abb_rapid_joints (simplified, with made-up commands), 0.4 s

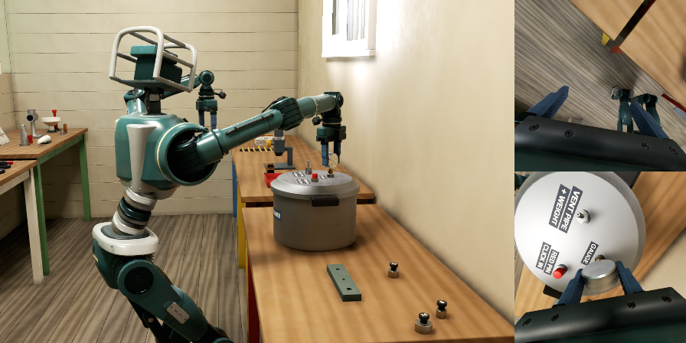R joints 112 14 -113 49 -63 92 104, 603 -152 283, 0 0 -100, 96 28 0, 55. L joints 151 69 -132 92 110 -106 18, 401 440 350, 0 0 -100, 0 -100 0, 110. Torso joints 331. Base. Camera -506 -1622 629, 47 86 -20, 87 -49 -1
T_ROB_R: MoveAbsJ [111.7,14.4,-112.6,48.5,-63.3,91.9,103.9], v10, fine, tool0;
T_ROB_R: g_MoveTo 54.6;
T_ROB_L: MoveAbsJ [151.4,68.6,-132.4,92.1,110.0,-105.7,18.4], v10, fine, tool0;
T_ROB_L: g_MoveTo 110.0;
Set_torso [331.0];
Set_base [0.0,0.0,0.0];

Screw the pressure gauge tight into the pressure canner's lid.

T_ROB_R: MoveAbsJ [113.8,13.6,-118.4,48.6,-58.2,89.6,150.8], v60, fine, tool0;
T_ROB_R: g_MoveTo 44.6;
T_ROB_L: MoveAbsJ [151.3,68.6,-132.4,92.0,110.1,-105.6,18.3], v10, fine, tool0;
Set_base [-0.1,-0.2,0.0];
